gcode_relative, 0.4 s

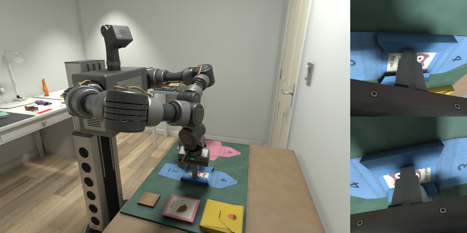R 496 -164 39, -1 29 -96, -100 -5 0, 0. L 485 -104 33, 28 -31 -91, 96 1 29, 0. Base. Camera 673 -869 521, -33 89 -32, 94 34 -1

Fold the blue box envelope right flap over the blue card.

T1 G91 G1 X39.1 Y4.4 Z0.7 A0.2 B-1.3 C25.8 S30.1
T2 G91 G1 X0.0 Y0.0 Z0.0 A0.0 B0.0 C0.0 S0.4
